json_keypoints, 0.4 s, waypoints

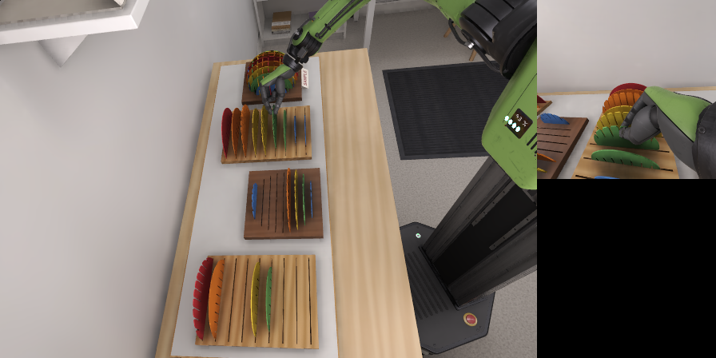R 406 -508 111, 27 60 -75, 89 -45 -4, 0, tips 15 40 124, 17 53 125, 7 44 67, -10 41 60. Base. Camera 528 196 843, -4 -54 -84, -94 30 -15
{"arm": {"points": [373.0, -580.8, 200.5, 396.8, -503.9, 110.9, 414.7, -512.9, 110.2], "thumb": [15.2, 39.7, 123.8], "index": [16.6, 52.7, 125.1], "middle": [6.7, 43.6, 66.7], "ring": [-9.8, 41.4, 59.6]}, "base": [0.0, 0.0, 0.000]}

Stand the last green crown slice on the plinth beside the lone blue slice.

{"arm": {"points": [372.0, -579.9, 300.0, 396.0, -503.1, 210.5, 413.8, -512.1, 209.8], "thumb": [16.0, 44.8, 122.2], "index": [16.8, 47.3, 123.1], "middle": [6.7, 43.6, 67.1], "ring": [-9.8, 40.9, 59.9]}, "base": [0.1, 0.0, 0.000]}
